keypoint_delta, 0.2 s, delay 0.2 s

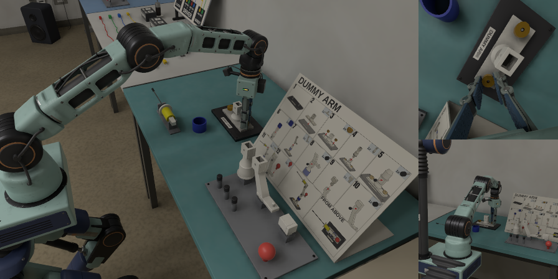R 128 671 914, 0 100 0, 32 0 95, 24. Base. Camera 716, 0 64 77, 100 0 0

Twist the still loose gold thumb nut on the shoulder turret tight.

R500499501481500528519500468 B500500500
